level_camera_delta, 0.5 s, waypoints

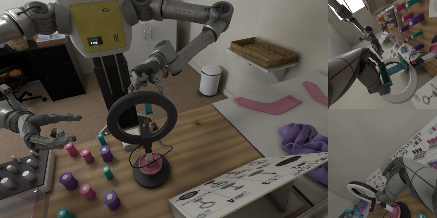R -251 313 288, 97 9 22, 22 0 -98, 40, tips 12 12 134, 16 90 136, 7 47 80, -11 43 71. L -68 315 429, 21 18 -96, 98 0 21, 50, tips 11 -6 134, 17 -96 135, 7 -49 67, -11 -47 59. Base. Camera 1405, -2 66 75, 100 3 0

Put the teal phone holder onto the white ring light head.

R500500500500500500499t501501500i500500500m500500500r500501500 L491494420500500500481t504455491i504546490m500500501r500500502 B500500500
